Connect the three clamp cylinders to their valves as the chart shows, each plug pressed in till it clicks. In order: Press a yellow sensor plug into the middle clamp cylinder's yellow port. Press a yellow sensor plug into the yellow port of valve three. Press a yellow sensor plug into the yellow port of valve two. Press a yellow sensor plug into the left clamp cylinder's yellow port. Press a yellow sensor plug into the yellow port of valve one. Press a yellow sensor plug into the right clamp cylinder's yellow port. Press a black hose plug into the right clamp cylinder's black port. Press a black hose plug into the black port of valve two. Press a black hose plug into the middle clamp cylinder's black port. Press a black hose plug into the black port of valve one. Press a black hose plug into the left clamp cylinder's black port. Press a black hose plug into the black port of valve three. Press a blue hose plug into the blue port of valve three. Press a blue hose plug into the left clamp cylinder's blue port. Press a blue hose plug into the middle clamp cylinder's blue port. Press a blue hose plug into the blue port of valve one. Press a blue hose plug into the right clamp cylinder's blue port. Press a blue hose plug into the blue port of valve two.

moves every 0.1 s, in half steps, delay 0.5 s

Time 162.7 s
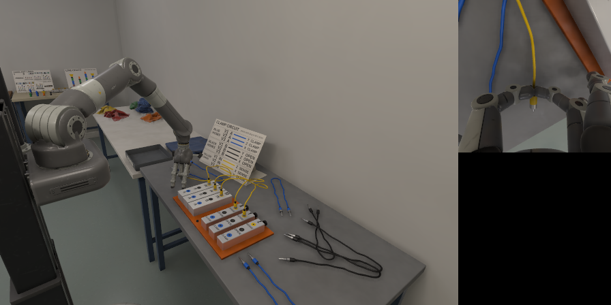C523 R446676570500600498482498402000t500487658i530604672m500508661r470603673e400533526

hold
hold
R498478500
R496454503500500502500e500466486
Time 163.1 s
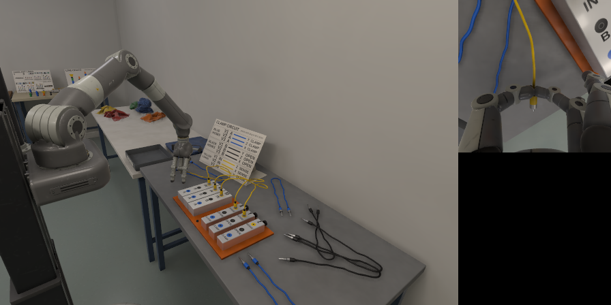C523 R446668570499600498482498402000t500487658i530598675m500508661r470599675e399527524

R498428500501500504500
R505410495501498504500
R522394484500494502500
R542394471500490500500
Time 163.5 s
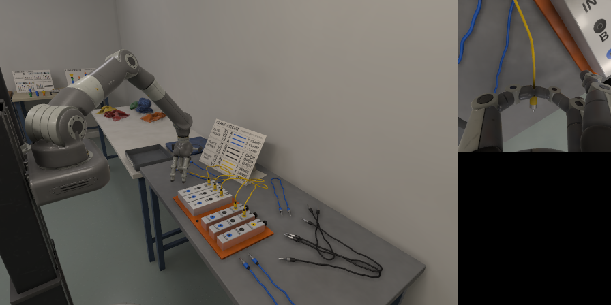C523 R446667570499600498482497402000t500487658i530595676m500508661r470598675e399527524

R571422448498484498500
R594456430495480497500
R605482424495478495500
R607494424495476493500
